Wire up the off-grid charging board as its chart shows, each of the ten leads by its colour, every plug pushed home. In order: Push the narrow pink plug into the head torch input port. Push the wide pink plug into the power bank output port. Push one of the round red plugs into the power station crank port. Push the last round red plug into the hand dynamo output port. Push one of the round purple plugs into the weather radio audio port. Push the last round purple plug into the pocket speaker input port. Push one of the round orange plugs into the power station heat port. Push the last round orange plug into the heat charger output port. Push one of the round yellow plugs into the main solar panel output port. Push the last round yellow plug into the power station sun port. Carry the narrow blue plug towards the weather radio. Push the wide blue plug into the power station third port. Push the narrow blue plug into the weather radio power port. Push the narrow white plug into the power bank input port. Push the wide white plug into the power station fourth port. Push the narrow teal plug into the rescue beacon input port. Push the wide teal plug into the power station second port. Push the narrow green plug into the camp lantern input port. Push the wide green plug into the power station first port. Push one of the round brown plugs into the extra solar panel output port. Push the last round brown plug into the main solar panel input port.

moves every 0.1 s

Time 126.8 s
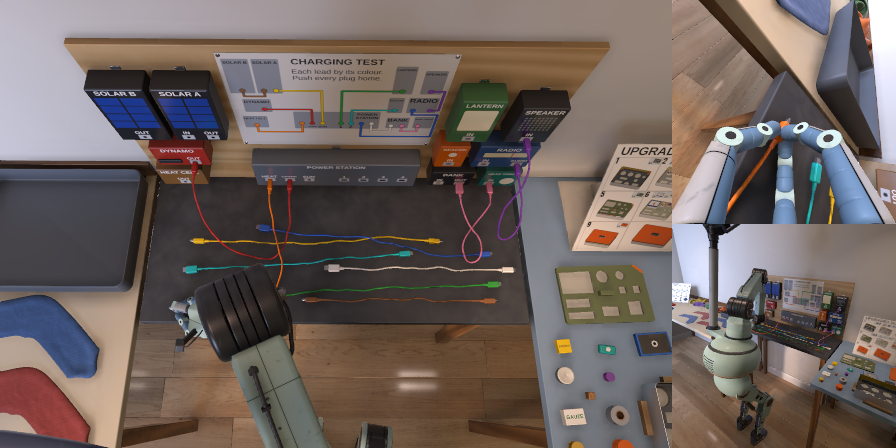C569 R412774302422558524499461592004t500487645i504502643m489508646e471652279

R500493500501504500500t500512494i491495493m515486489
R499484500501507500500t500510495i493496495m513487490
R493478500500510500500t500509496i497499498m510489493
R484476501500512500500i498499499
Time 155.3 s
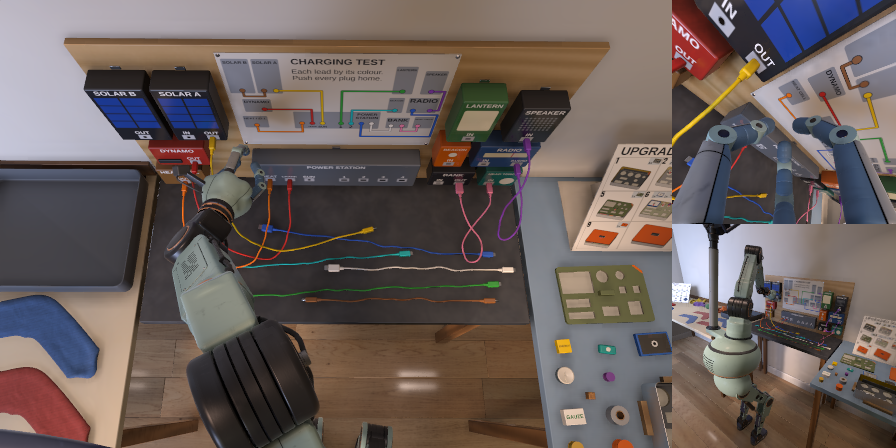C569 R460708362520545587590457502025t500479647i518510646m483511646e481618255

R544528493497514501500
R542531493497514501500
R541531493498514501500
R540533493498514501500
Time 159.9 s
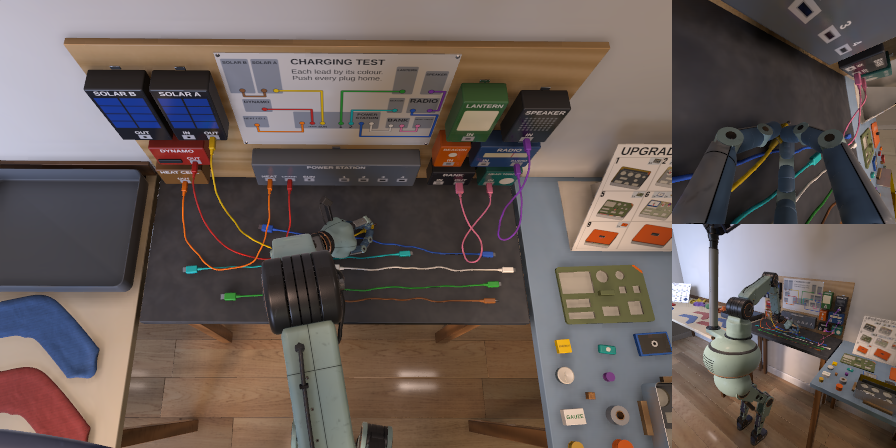C569 R522770351566558548574460446003t500488645i504502641m491509645e490655286

R493483509500487500500m509491494
R488483516500485500500
R482483521500483500500
R478483522501482500500
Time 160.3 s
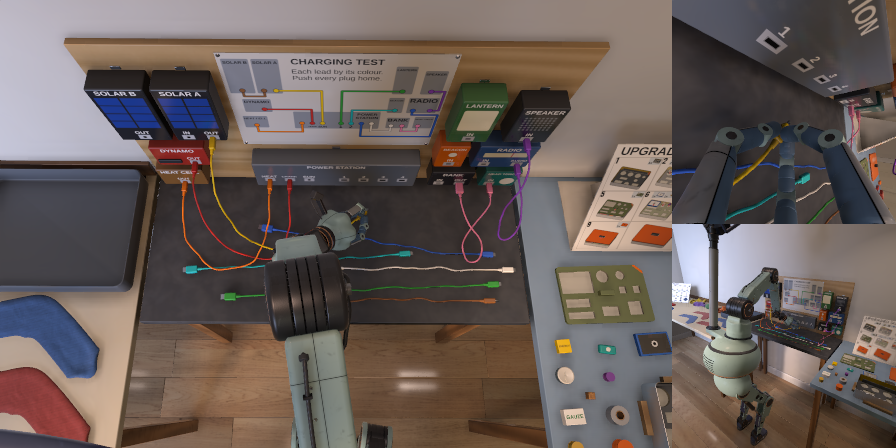C569 R516763358554558561584459464003t500488645i504502641m491509645e491648283

R474483521501481500500t500508496i496498498m509490493
R471484517501480500500t500510495i495497497m511489492
R468485512501480500500t500511494i493496496m513488491
R467487506501481500500t500512494i492496495m514488490
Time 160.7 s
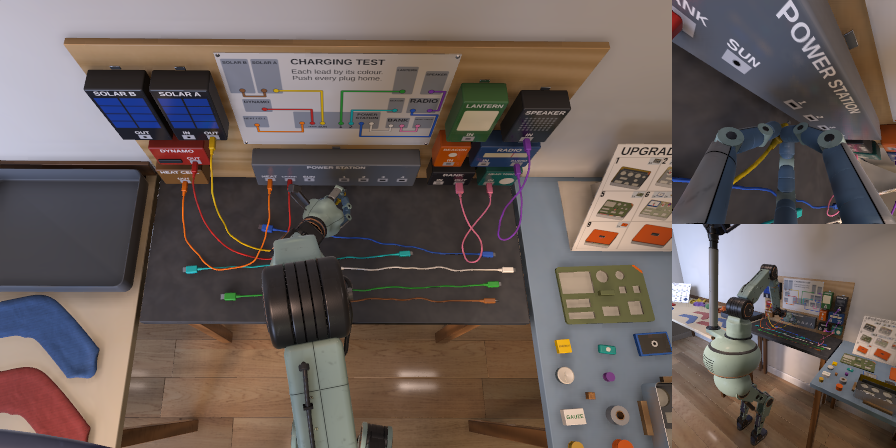C569 R503756366535557574591459489003t500488645i503502641m492509645e491643280

R467489498501481500500
R469493491500481500500
R475497489500483500500
R482500491500486500500
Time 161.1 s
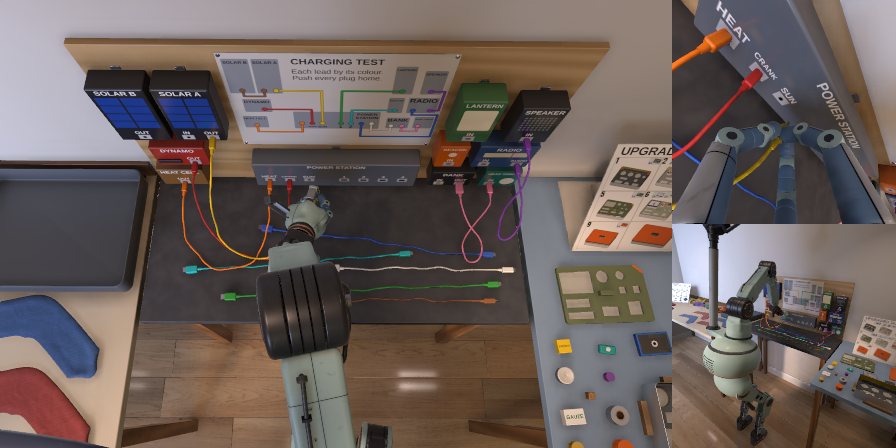C569 R490753363514557581590459514003t500488645i503502641m492509645e491638277

R489501497501489501500
R495502503501491501500t500509495i495497496m511489492
R499503508500492500500t500507496i498499498m508490494
R500503510500492500500
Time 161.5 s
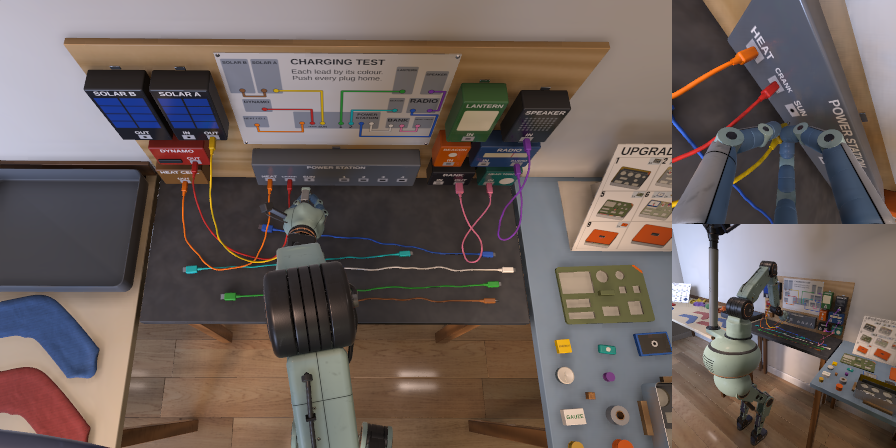C569 R486753364502556583587459526003t500488645i504502641m492509645e493639277

R500503509500493500500
R501502508500494500500
R501501506
R501500503500498500500
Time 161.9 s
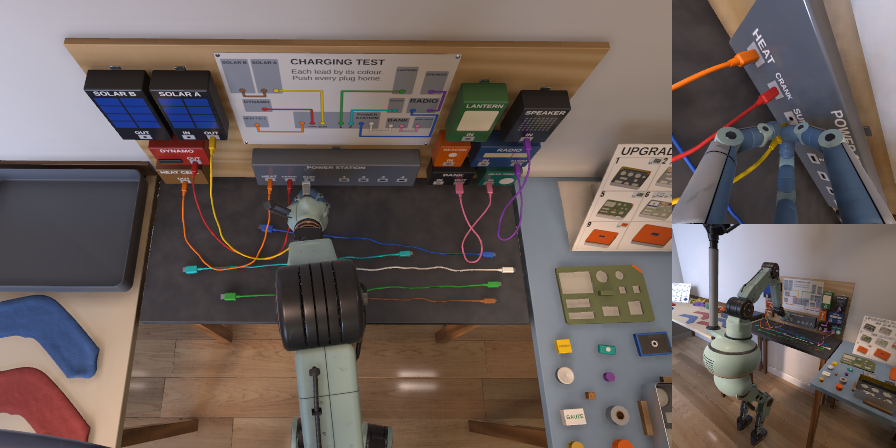C569 R486754367495556583585459533003t500488645i504502641m492509645e496641279

R500500501
R500500501
hold
hold
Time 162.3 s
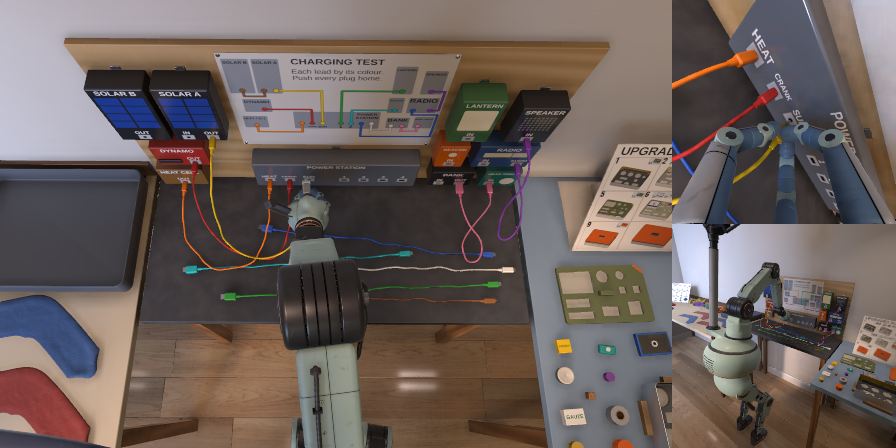C569 R486755368494556582584459534003t500488645i504502641m492509645e496641279

hold
R499502502504501500500
R499504503507501500500
R500504503
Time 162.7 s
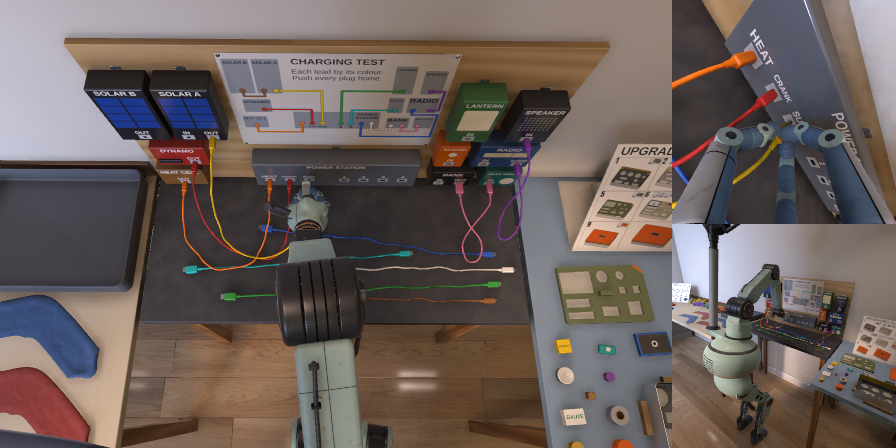C569 R486756369495551586585457531003t500488645i504502641m492509645e495643280

R502503503
R502502503
R502503503
R501502503
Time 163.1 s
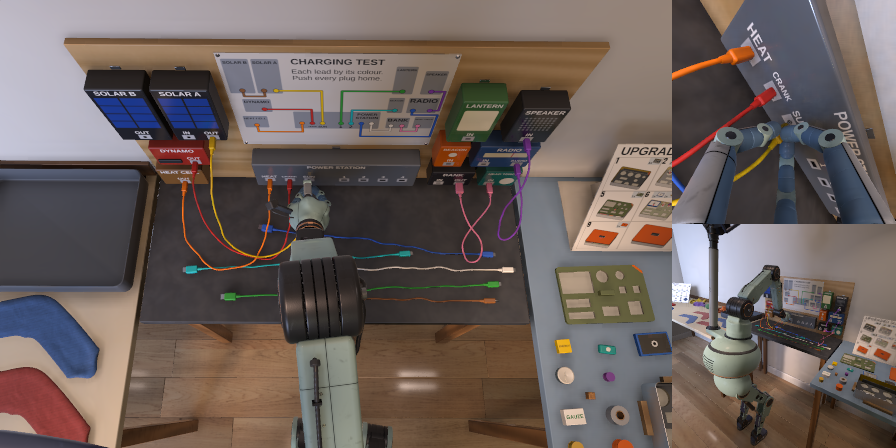C569 R487757370495551586585457531003t500488645i504502641m492509645e496645281

R500500504t500508496i496499498
R499500506t500510495i494498497m511489492
R499500506t500511494i493497496m512488491
Rt500512494i493497496m514488490
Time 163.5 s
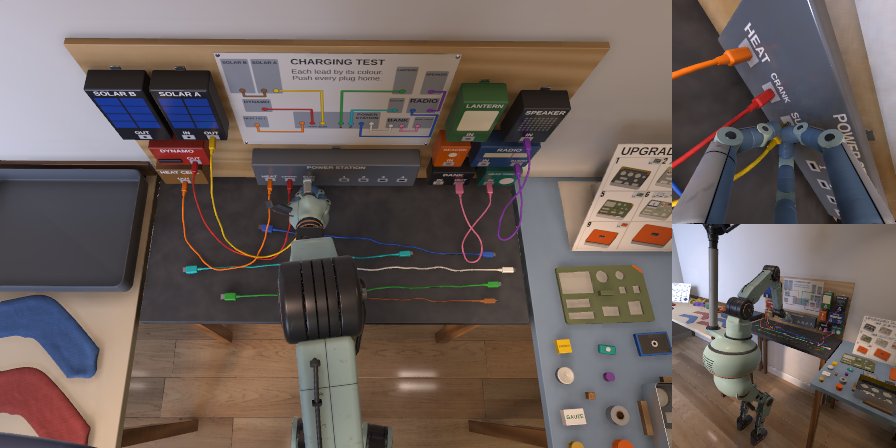C569 R487756371495551586585457531003t500488645i503501640m491509645e496645282

hold
hold
R501500508501496501500t500515492i490495494m517486487
R501500510501494500500t500516491i489495493m518485486
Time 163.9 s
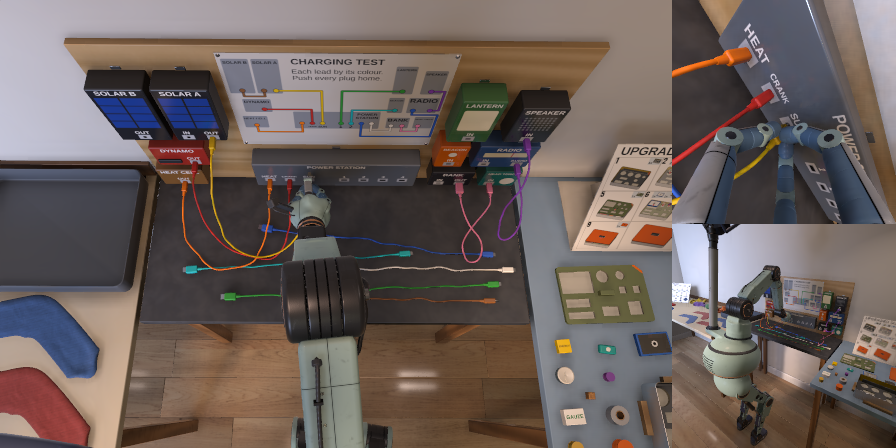C569 R487756372492551586584457534002t500488645i502501640m491508645e497645282

R499500510500503500500i490495494m519486486
R496501509500511500500
R497503507502503500500i491496494
R501503505503493500500i490494493
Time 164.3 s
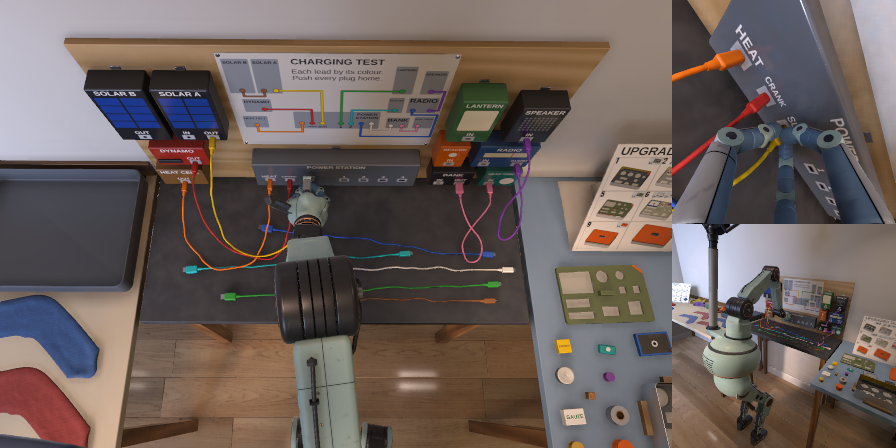C569 R486756373497550587586457528002t500489645i502501640m490509645e495646282

R501502506499496500500
R499501507495503500500
R498501507497503500500
R499502506501499500500
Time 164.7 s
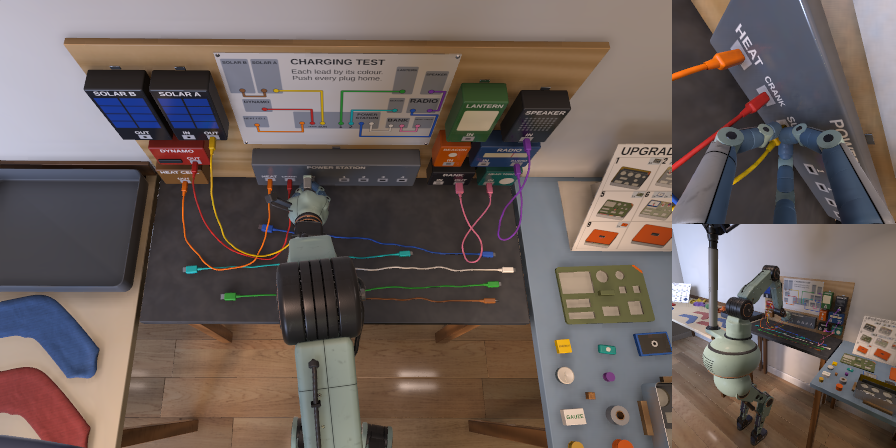C569 R487756373496552585585457530001t500488645i502501640m490508645e495645282

hold
hold
R499502504t500512494i493496495m515489490
R499502502t500504498i497498498m506496497
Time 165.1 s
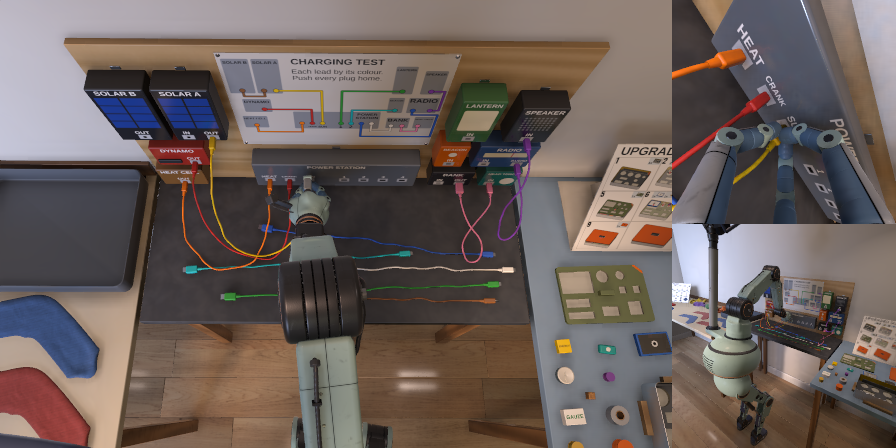C569 R487756373495552586585457531002t500488645i502501640m490508645e496645282

R499502502t500499500i501500500m499500500
R499502501t500497500i503501500m497501500
Rt500496500i504502501m496501500
R500501499m497501500
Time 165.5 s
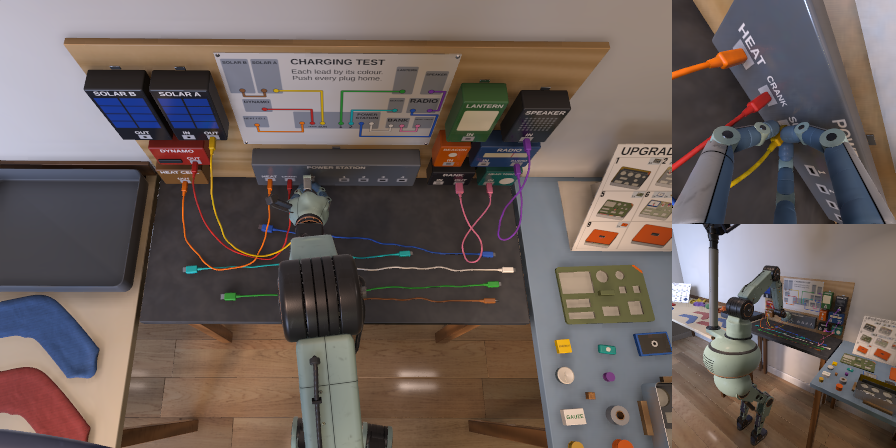C569 R487756373495551586585457531009t500485645i505502640m487510645e496646282

R500499497
R500497494501501500500i503502500
R500494491500504501500t500498501i507504503m498500501
R499491488500507501500t500497501i509505504m497500501
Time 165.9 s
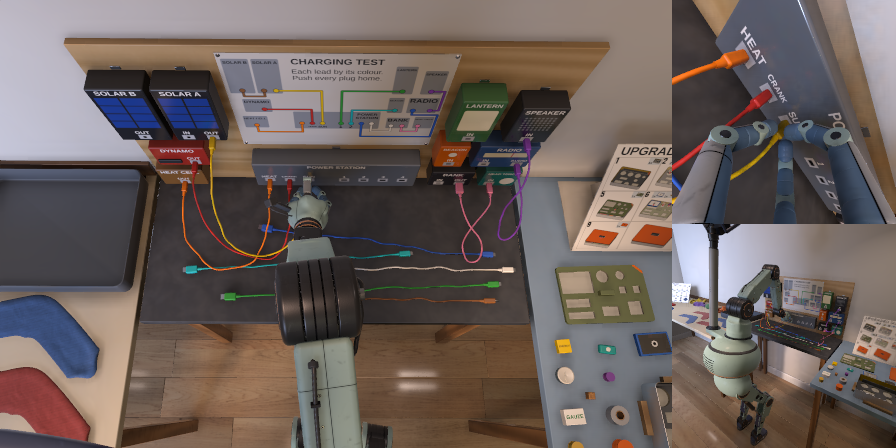C569 R487754370498551586586458527015t500483645i509505642m485511646e495644281

R500489486500509500500t500497501i508505505
R503488484499511500500i506504504m498500501
R509489479499513500500
R515490474499515501500t500499500i502501501m499500500
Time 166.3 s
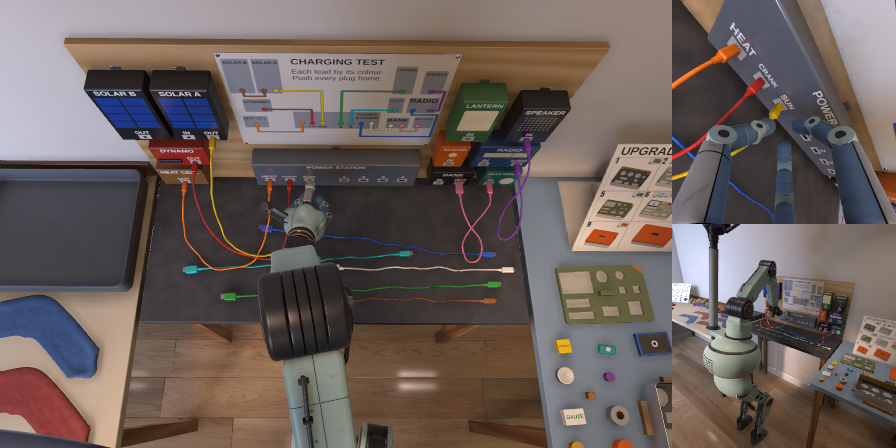C569 R490750361512552585590458512023t500480646i517510646m483511647e491638276

R521490470499517501500
R524490467499518500500
R526490466499519500500
R528491467499519501500
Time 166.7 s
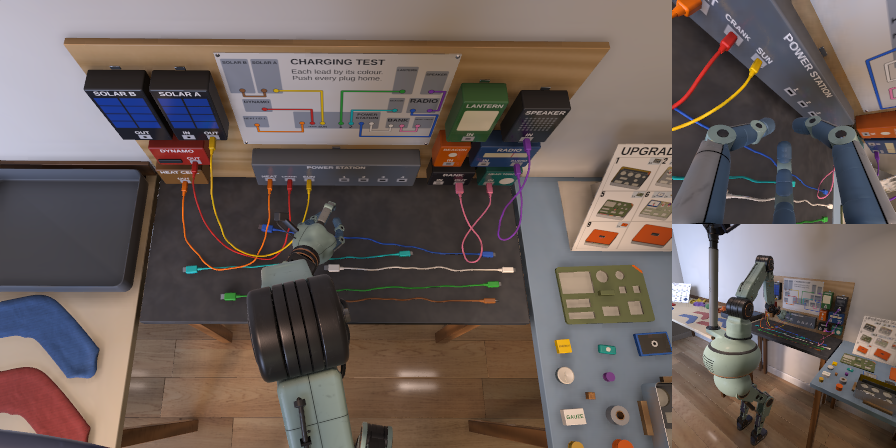C569 R501745347533553578591460489024t500480646i517510647m483511646e490631271

R530493469499519501500
R532496472499519500500
R534500477499519500500
R537503480499519500500
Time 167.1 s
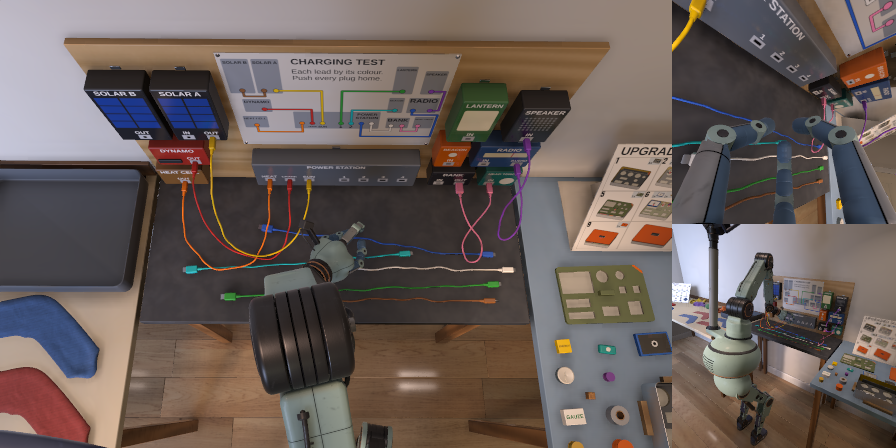C569 R515744335552555565585460465024t500480646i517510647m483511646e491627268

R540506483499519500500
R541508485499519501500
R541509487499520501500
R540510490499519500500
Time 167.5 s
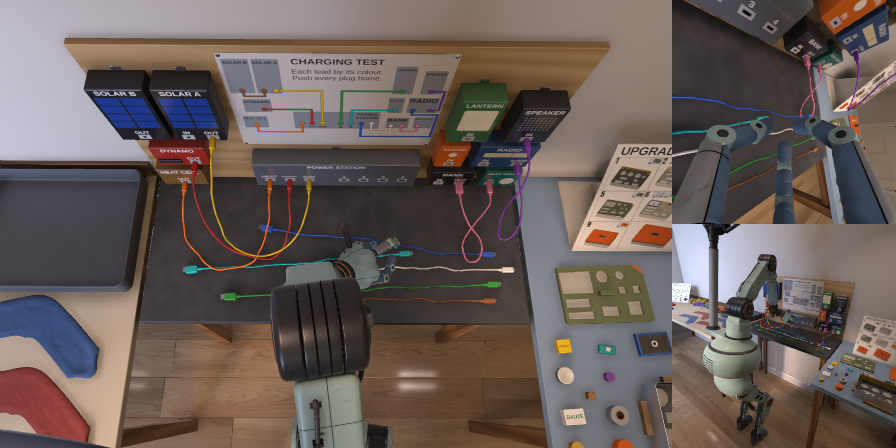C569 R534747328568556547572461443024t500480646i517510647m483511646e496629270

R539513495499519500500
R538516501499518501500
R536519508499518501500
R534521513499518500500
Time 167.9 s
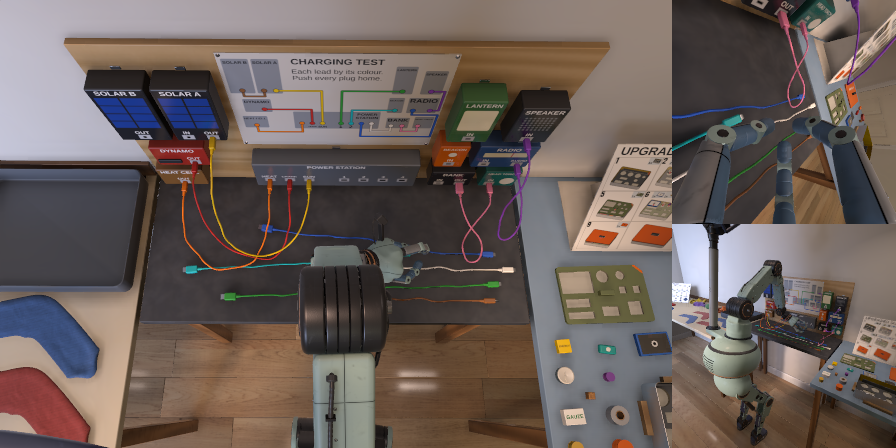C569 R549754328577557529557461428024t500480646i517510647m483511646e502637277

R533523517499518500500
R532524518500518501500
R526521515500515501500
R520517512500512500500
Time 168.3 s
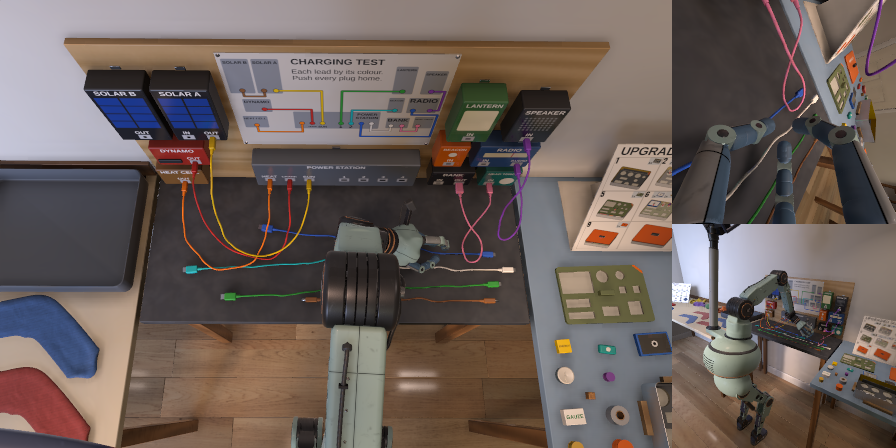C569 R563765335581558505534460415024t500480646i517510647m483511646e509652285

R514513507500509500500
R510512503500507500500
R507511501500506500500
R506510501500506500500
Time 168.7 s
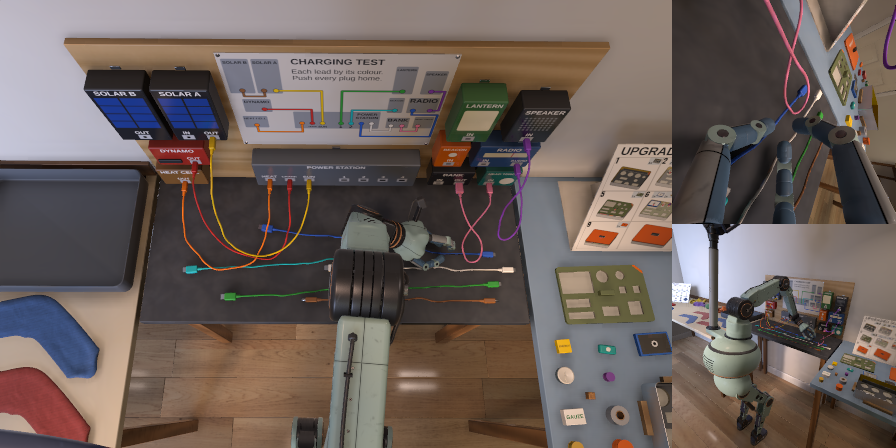C569 R568770336581558496524460412024t500480646i517510647m483511646e511661289

R505510500
R503509500500501500500
R501508500
R500506500t500504500i496498500m503498500
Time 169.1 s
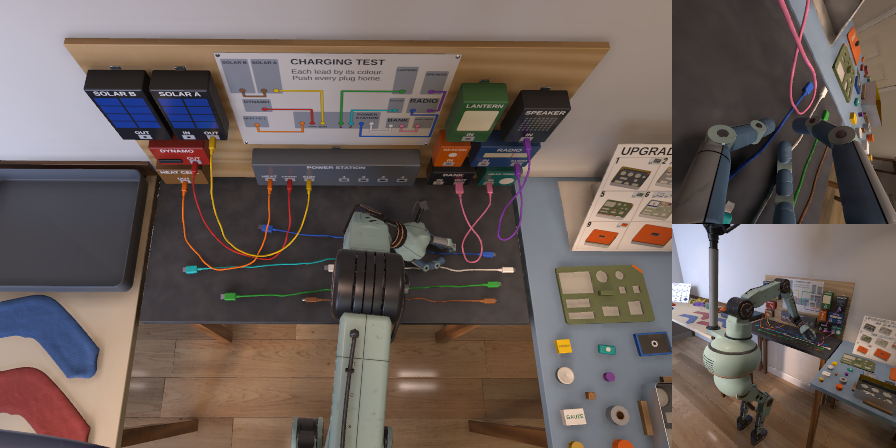C569 R569773336581558494522460411024t500480646i517510647m483511646e512665290

R500504500
Rt500503501i496498500m503497500
R501503499t500503501i495497500m503497500
Rt500503501m503497500
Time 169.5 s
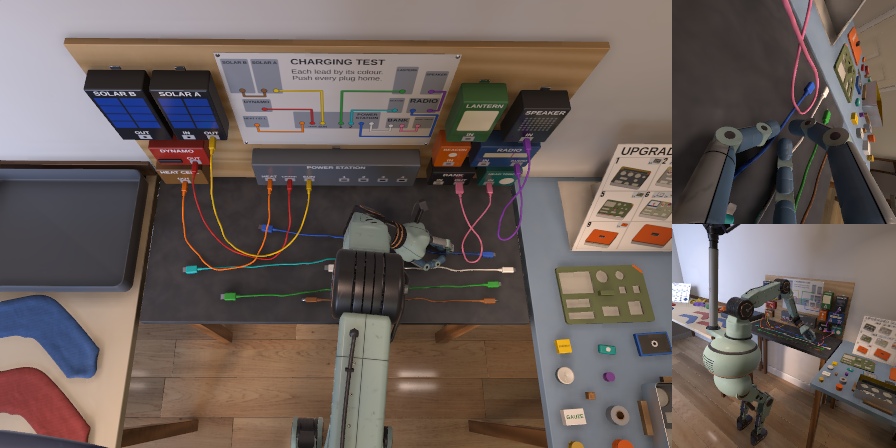C569 R569774336581558494523460411012t500487646i512507647m488509646e512666290

Rt500503501i495497500m503497501
R500502500t500504501i495497500m503497501
Rt500504500i495497499m503497500
Rt500504501i495497500m504496500
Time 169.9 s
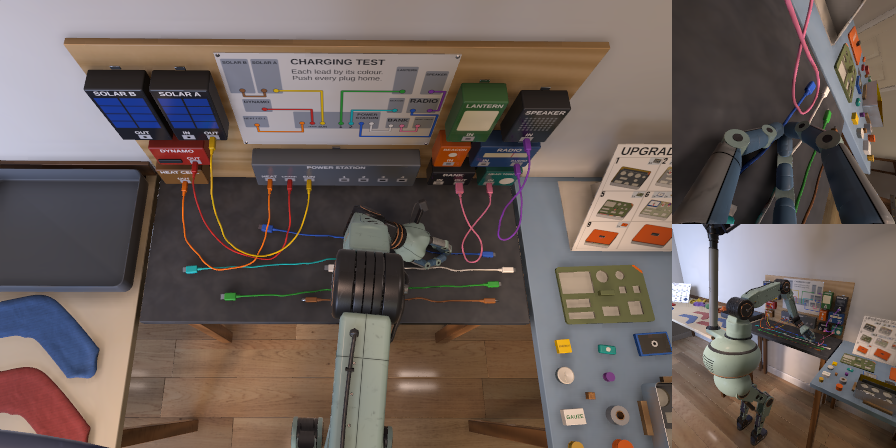C569 R569774336581558494523460411002t500492646i507504647m492506647e512666290

R499501500t500505500m504496500
R492501503t500505500i495497500m504497500
R485501506t500506499i493496498m506496499
R481501508t500506499m506495499
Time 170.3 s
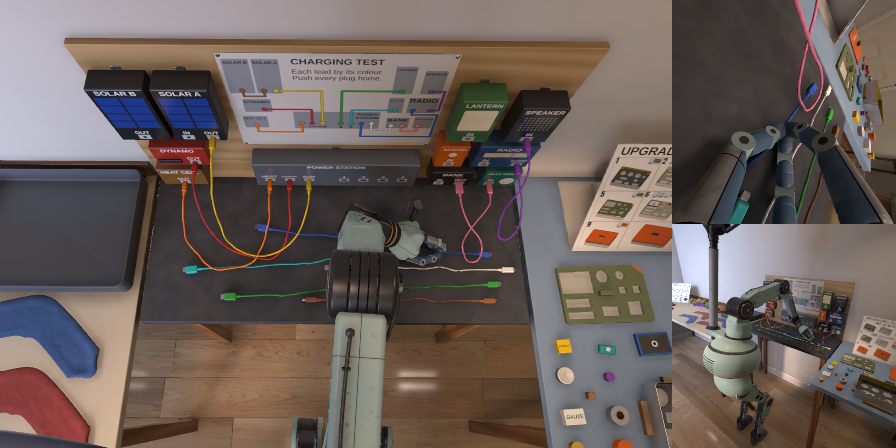C569 R566774337581558494522460411000t500494648i507505649m493505648e510667291

R480501508t500503498i494496496m504496497
R480501508t500507496i488492493m509494494
R480501509t500511494i484490490m513491491
R480501509t500513493i482489489m515490490
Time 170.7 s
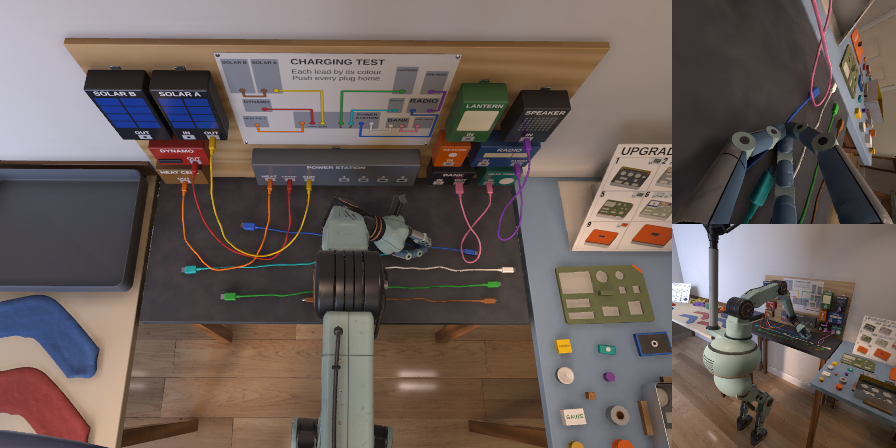C569 R556775341581558494522460411000t500495648i506505649m494505648e505669291

R481501508t500512494
R481501508t500512494
R480501508
R480501509
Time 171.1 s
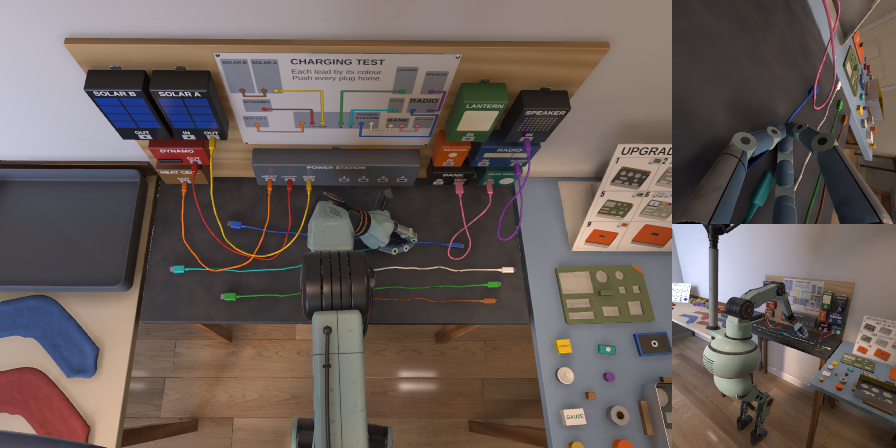C569 R548775345581558494522460411000t500496648i506505649m494505648e501672292

R480501508
R481501508
R482501508i483489489m514490491
R489500505t500505496i490493493m508494494
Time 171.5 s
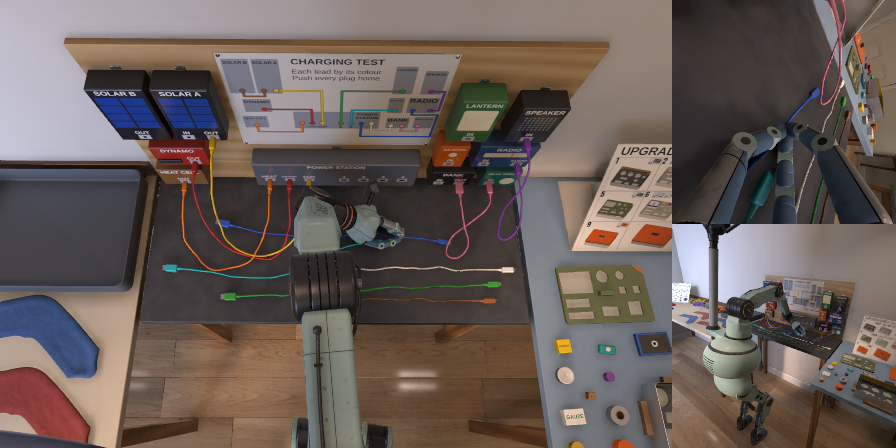C569 R541775348581558494522460411000t500496648i506505649m494505648e496675292

Rt500492498i503500496m496500497
Rt500482500i511505497m488505498
R500499500t500484499i512506498m486507499
R499497500t500487501m486507501
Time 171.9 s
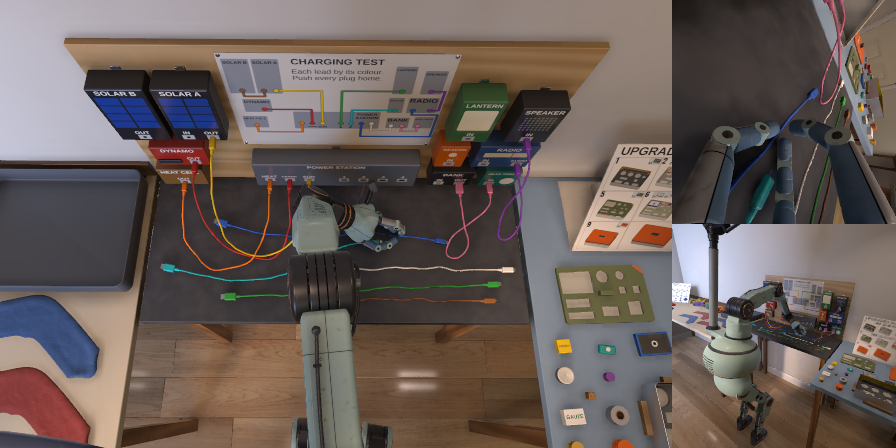C569 R540774348581558494522460411018t500483645i515509646m485509645e496674292

R500495501t500489502i505503501m489505501
R500491501t500492502
R500487500t500497500i499500500m497501500
R500491500t500506498i495497497m506497498
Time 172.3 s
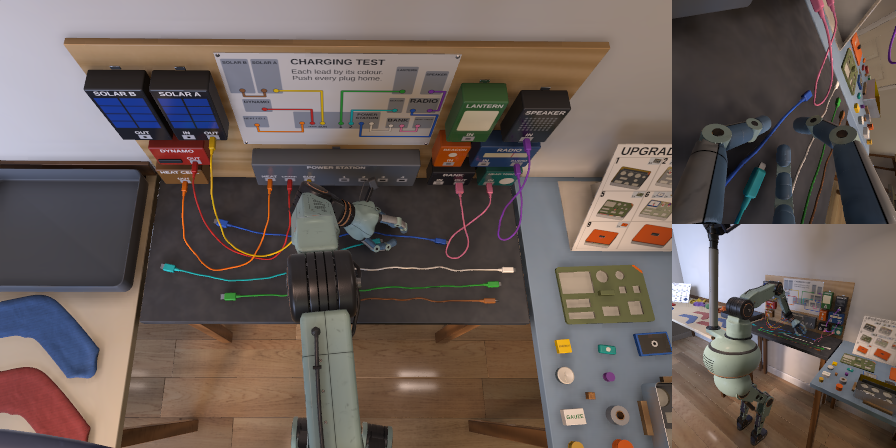C569 R540770348581558494523460411032t500475646i518510646m477513646e496671292

Rt500504500i501500500m503498500
Ri502501501m503499501
Rt500500501i499500500m501500500
R500498500i501501500m501500500
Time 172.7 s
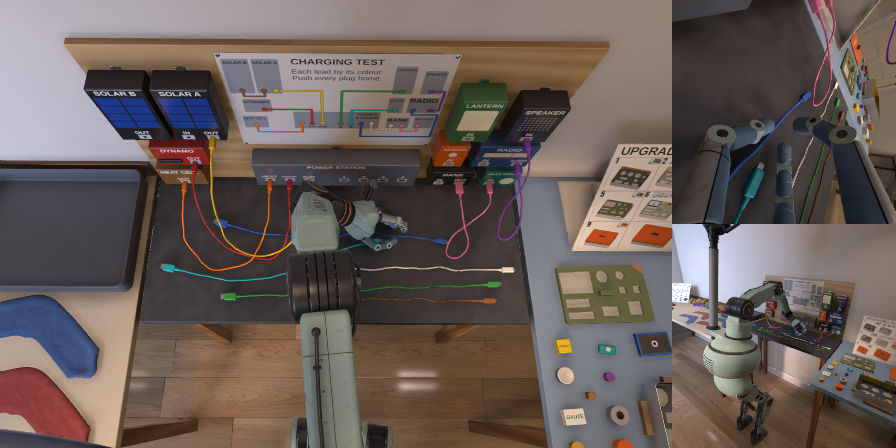C569 R540770348581558494522460411026t500479647i517510646m481511646e496671292

R501490500500502500500i501501500m501500500
R503482499500503500500
R511478498500504500500
R519478496500505500500
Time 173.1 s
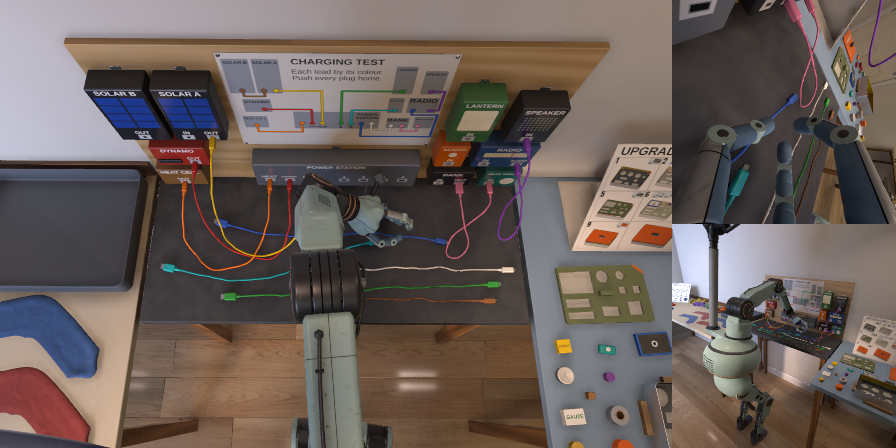C569 R543762348581558490518460410026t500479647i518511646m482511646e497667291

R524489495500505500500
R526502495500505500500
R521511496500504500500
R514514497500504500500
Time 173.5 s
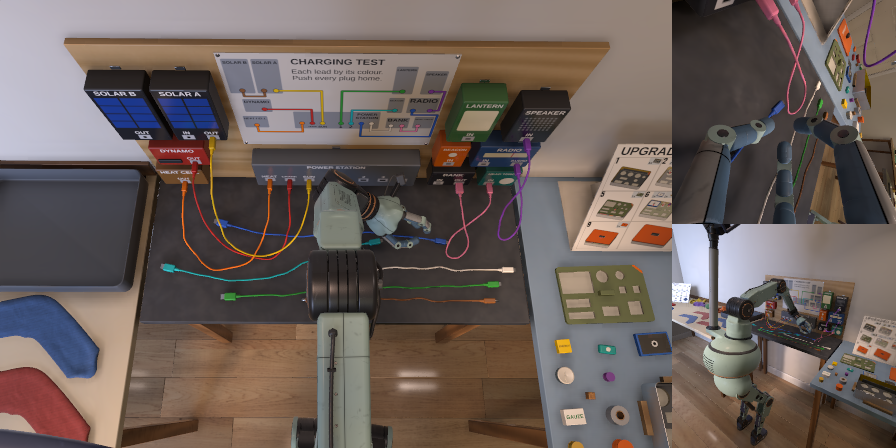C569 R553763345580559485512460409026t500479647i518511646m482511646e503666291

R509514498500503500500
R507512499500502500500
R505508499
R502504500500501500500
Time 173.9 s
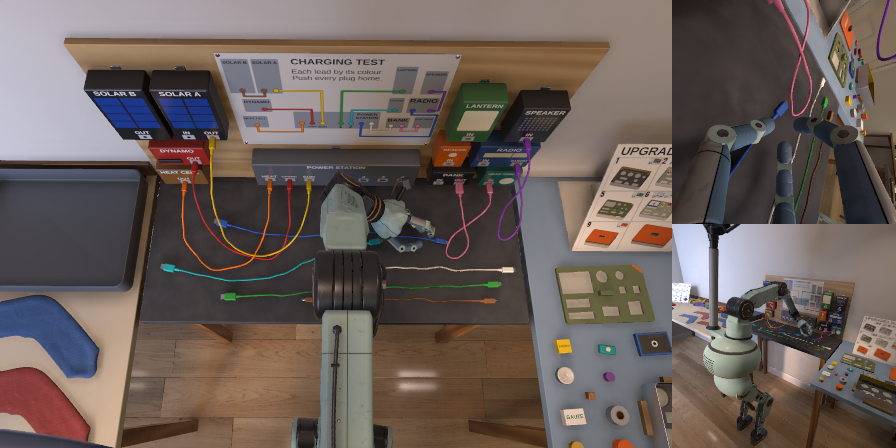C569 R556767345579558482509460409026t500479647i518511646m482511646e505671292

hold
hold
hold
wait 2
R515502498500497500500
